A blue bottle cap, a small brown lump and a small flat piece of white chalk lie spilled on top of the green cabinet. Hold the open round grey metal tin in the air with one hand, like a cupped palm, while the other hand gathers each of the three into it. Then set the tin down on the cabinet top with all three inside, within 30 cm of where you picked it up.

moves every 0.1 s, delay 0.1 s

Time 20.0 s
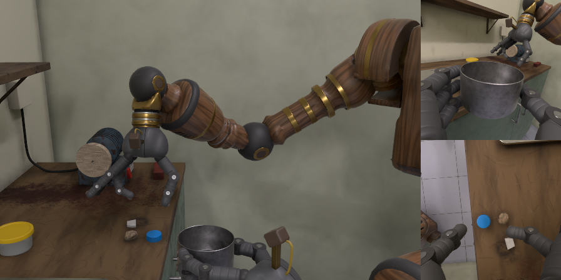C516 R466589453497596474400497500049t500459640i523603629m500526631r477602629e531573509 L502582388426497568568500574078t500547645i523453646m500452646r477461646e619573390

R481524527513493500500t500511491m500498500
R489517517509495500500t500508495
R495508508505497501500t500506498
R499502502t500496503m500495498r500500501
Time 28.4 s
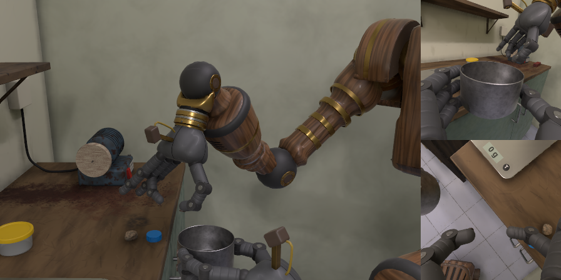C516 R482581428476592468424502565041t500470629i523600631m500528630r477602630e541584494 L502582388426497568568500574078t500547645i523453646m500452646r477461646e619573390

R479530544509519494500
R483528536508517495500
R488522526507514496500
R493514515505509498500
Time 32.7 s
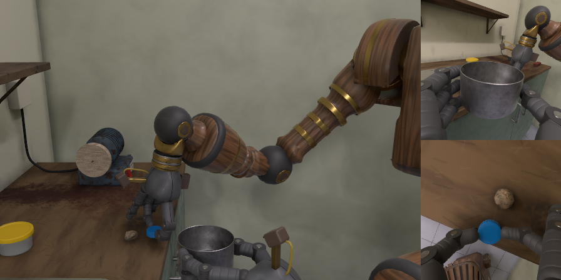C516 R473603447479598492451496587028t500475629i523589640m500520630r477592638e543587502 L502582388426497568568500574078t500547645i523453646m500452646r477461646e619573390

R510464482493486504500
R514459473492482505500
R517460465491481506500
R519464460491481505500
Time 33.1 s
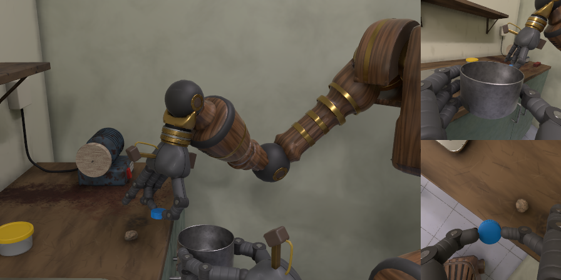C516 R479587436476594475431501572028t500475629i523589640m500520630r477592638e541585498 L502582388426497568568500574078t500547645i523453646m500452646r477461646e619573390

R520467457491481505500
R521470456491481505500
R521471456491482506500
R521471455492483506500
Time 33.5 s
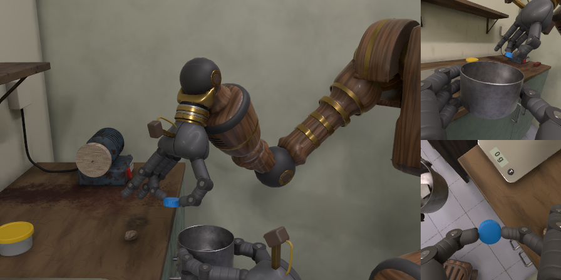C516 R488573416478587457413502549028t500475629i523589640m500520630r477592638e543583484 L502582388426497568568500574078t500547645i523453646m500452646r477461646e619573390

R521472455492483505500
R521480456493485504500
R520493459495490502500
R517505465497495501500
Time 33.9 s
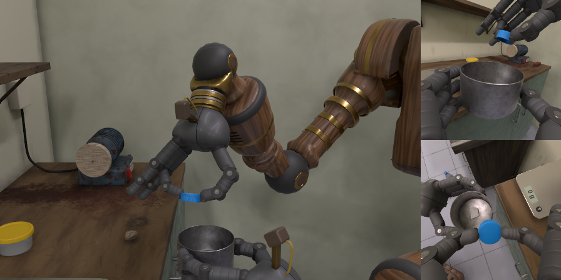C516 R497565396483582445404501529028t500475629i523589640m500520630r477592638e548581469 L502582388426497568568500574078t500547645i523453646m500452646r477461646e619573390

R513513473
R508518483
R504519493
R501514499
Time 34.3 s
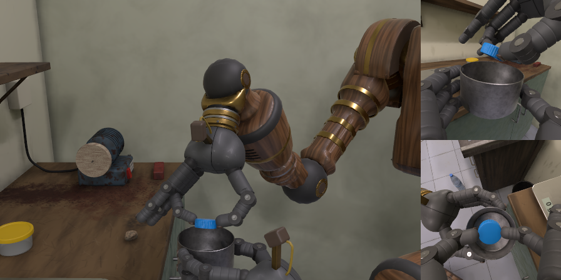C516 R500572388484581444404500528028t500475629i523589640m500520630r477592638e555584463 L502582387426497568568500574078t500547645i523453646m500452646r477461646e619573390

R500506500
Rt500502499i500501499m500497499
Rt500501500i500501500m500499500
R501499501t500498500m500501500
Rt500497500i500501499m500503500
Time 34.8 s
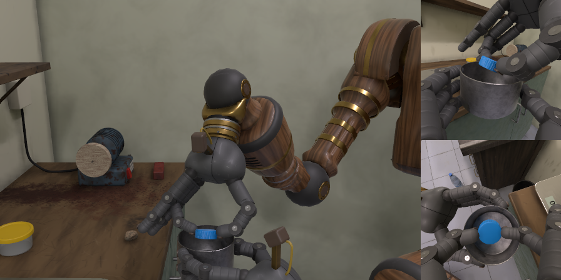C516 R500574388484581444404500528029t500475629i523588641m500521631r477592638e555585464 L502582387426497568568500574078t500547645i523453646m500452646r477461646e619573390

Rt500495500m500504500
Ri500498501
R500500500t500498500i500506496m500503500r500505496
Ri500510493m500502500r500506496
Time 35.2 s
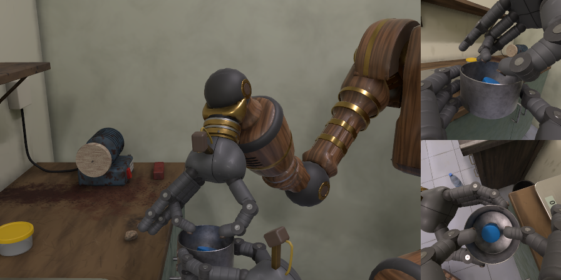C516 R501574388484581443404500528037t500471629i523588640m500525631r477592638e555585464 L502582387426497568568500574078t500547645i523453646m500452646r477461646e619573390

Ri500511492r500508494
Rm500501500r500507494
Ri500505496r500505495
Ri500504497r500504496
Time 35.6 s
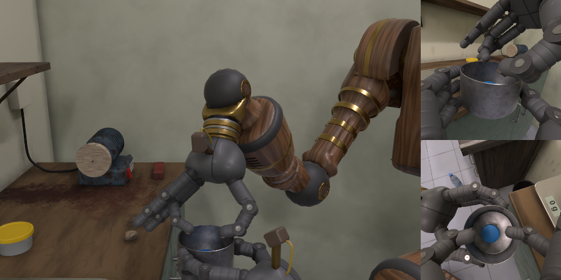C516 R500574388484581443404500528039t500471629i523599632m500527631r477599633e555585464 L502582388426497568568500574078t500547645i523453646m500452646r477461646e619573390

hold
Rr500502498
Ri500502498
R499493502
R497483505r500502498
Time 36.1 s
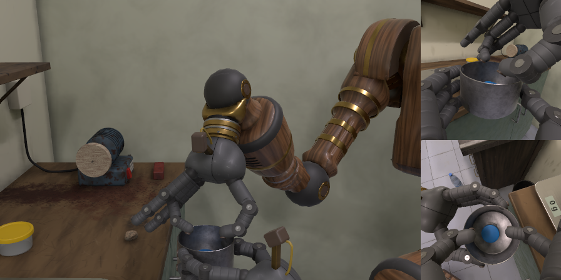C516 R500573388484581443404500528039t500471629i523601631m500527631r477597634e555585464 L502582387426497568568500574078t500547645i523453646m500452646r477461646e619573390

R491481514502500500500m500501500
R481488528505500499500
R474499538508500498500r500504496
R471511543509500497500
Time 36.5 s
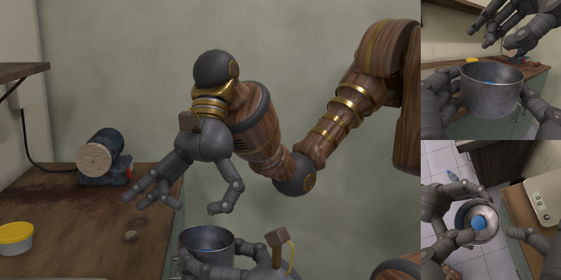C516 R493568399485585449404500528039t500471629i523601631m500528631r477595636e546580470 L502582387426497568568500574078t500547645i523453646m500452646r477461646e619573390

R471518543509500497500r500505496
R471519543510500498500
R471519543510500498500r500505496
R471520543510500498500r500504496
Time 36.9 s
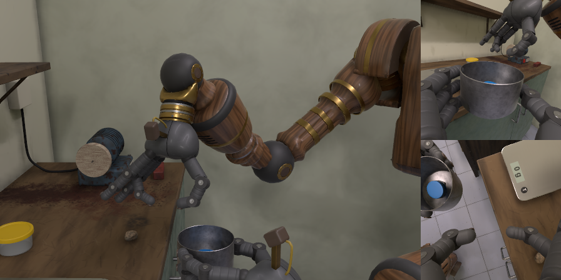C516 R480576419489592462404500528040t500471629i523601631m500528631r477599632e538577484 L502582387426497568568500574078t500547645i523453646m500452646r477461646e619573390

R471522543510500498500r500503497
R471523542511501497500r500503497
R473525539511501497500r500503498
R476527535512500498500
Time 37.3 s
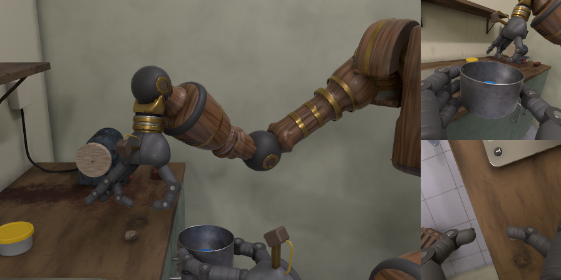C516 R468587437493597477404500529040t500471629i523601631m500528631r477599632e533574493 L502582388426497568568500574078t500547645i523453646m500452646r477461646e619573390

R480525528511500498500r500503497
R486519520508500498500
R492512512505500499500
hold
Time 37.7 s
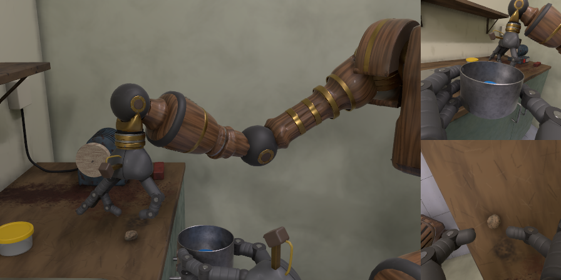C516 R461596447496599489404500528040t500471629i523601631m500528631r477602629e532572493 L502582388426497568568500574078t500547645i523453646m500452646r477461646e619573390

R500500501501500501500
R501499500
hold
R500505500501500500500
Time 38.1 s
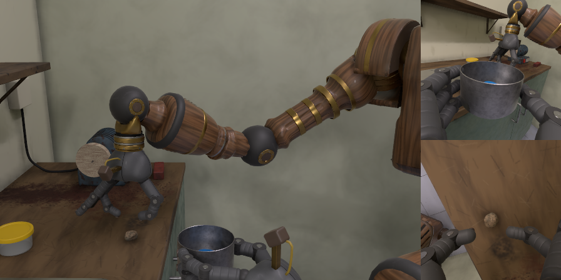C516 R461596447496599490404499528040t500471629i523601631m500528631r477602629e532572493 L502582388426497568568500574078t500547645i523453646m500452646r477461646e619573390

R500514501503500499500
R500520501503500499500
R500522501
R500519501
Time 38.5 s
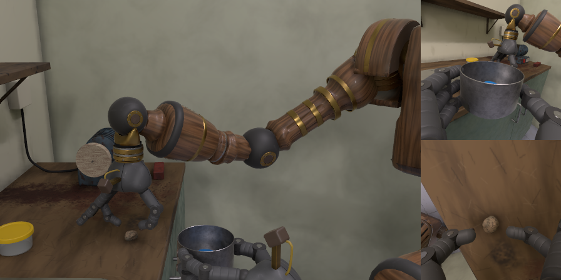C516 R461604448497600493404499528040t500471629i523601631m500528631r477602629e533574492 L502582387426497568568500574078t500547645i523453646m500452646r477461646e619573390

R500513500
R500507500
R500503500
hold
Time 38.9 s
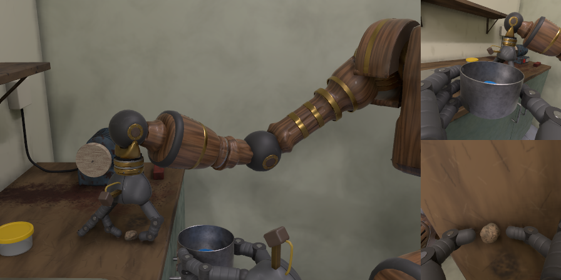C516 R461608448497600493404499528040t500471629i523601631m500528631r477602629e534575492 L502582387426497568568500574078t500547645i523453646m500452646r477461646e619573390

hold
R501499500
Rt500505500i500502498m500495500
hold
Rm500495500
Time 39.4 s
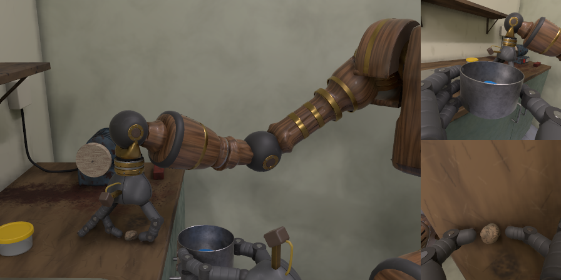C516 R461608448497600493404499528033t500474629i523601631m500524631r477602629e534575493 L502582388426497568568500574078t500547645i523453646m500452646r477461646e619573390

Rt500503500i500502498m500495500
Rm500495500
Rt500503500m500495500
Rt500503500m500495500
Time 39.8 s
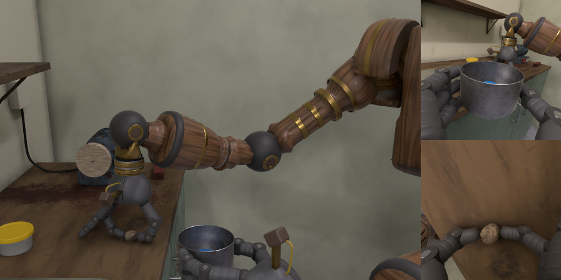C516 R461608448497600493404499528025t500476629i523600632m500519631r477602629e534575493 L502582388426497568568500574078t500547645i523453646m500452646r477461646e619573390

Rt500504500m500495500
Rt500500499m500498499
Rt500502498i500500499m500496497r500496504
Ri500497503m500495497r500494505
Rt500504498i500495504m500494497r500494505
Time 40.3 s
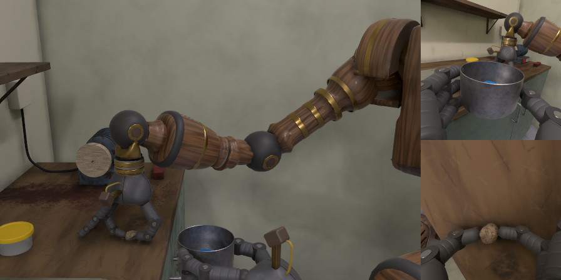C516 R461608448497600493404499528023t500477629i523598633m500517631r477601631e534575493 L502582388426497568568500574078t500547645i523453646m500452646r477461646e619573390

Ri500496503r500494505
Rt500503499i500496503r500494505
Ri500496503r500494505
Ri500496503
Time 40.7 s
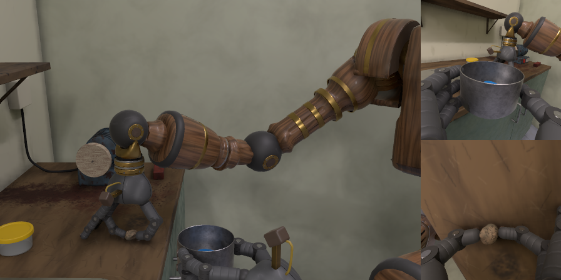C516 R461608448496600493404498528022t500478628i523594637m500517631r477597634e534575493 L502582388426497568568500574078t500547645i523453646m500452646r477461646e619573390

R500500500
R500495500i500499501
R501490499
R503483497498500500500
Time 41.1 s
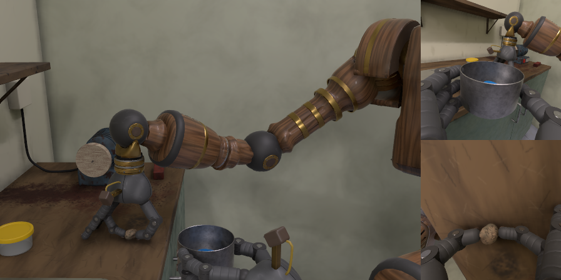C516 R461607448496600493404498528022t500478628i523591639m500517631r477593637e534575492 L502582388426497568568500574078t500547645i523453646m500452646r477461646e619573390

R506477493495500501500
R512467485491500502500
R517459477488500502500
R522459469487500503500
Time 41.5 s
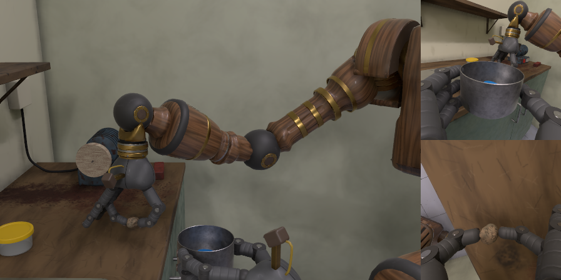C516 R465595442494598484404499528022t500478628i523591639m500517631r477592638e533575494 L502582388426497568568500574078t500547645i523453646m500452646r477461646e619573390

R526463463487500503500
R529468459488500503500
R530471457488500503500
R531472457488500502500
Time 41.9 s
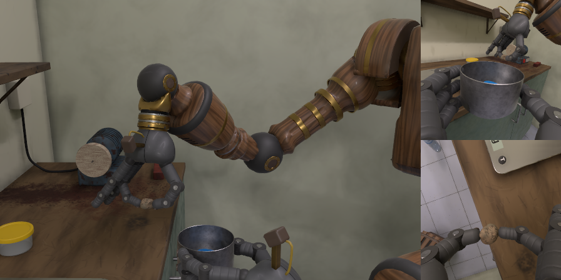C516 R476579425489593466404499529022t500478628i523591639m500517631r477592638e536577487 L502582388426497568568500574078t500547645i523453646m500452646r477461646e619573390

R531472457488500502500
R530473456488500503500
R530475456488499503500
R529485459491499502500
